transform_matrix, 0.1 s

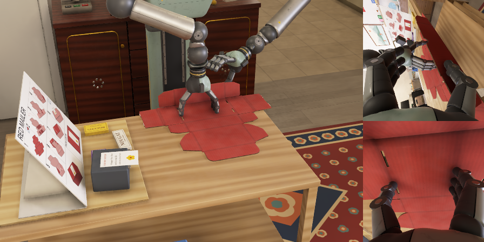R 493 -33 19, 0 1 -100, -2 100 1, 117, tips 0 -68 145, 23 67 147, 0 66 146, -23 66 146. L 389 73 96, 42 -85 -32, -8 32 -94, 85, tips 0 55 144, 23 -48 147, 0 -48 147, -23 -48 147. Base. Camera 2059 -472 934, -84 20 -51, 24 97 -2
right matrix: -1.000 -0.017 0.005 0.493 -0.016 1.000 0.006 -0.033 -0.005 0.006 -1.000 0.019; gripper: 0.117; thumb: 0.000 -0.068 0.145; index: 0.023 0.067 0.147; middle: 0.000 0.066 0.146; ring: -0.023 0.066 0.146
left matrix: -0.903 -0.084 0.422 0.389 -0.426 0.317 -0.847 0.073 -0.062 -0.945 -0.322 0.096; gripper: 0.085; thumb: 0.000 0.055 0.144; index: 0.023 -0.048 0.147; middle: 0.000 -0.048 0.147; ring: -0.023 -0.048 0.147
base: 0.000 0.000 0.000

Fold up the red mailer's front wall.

right matrix: -1.000 -0.027 0.005 0.492 -0.027 1.000 0.005 -0.034 -0.005 0.005 -1.000 0.009; gripper: 0.102; thumb: 0.000 -0.064 0.146; index: 0.023 0.066 0.147; middle: 0.000 0.064 0.147
left matrix: -0.941 -0.014 0.338 0.416 -0.319 0.370 -0.873 0.071 -0.113 -0.929 -0.352 0.095; gripper: 0.075; thumb: 0.000 0.044 0.145
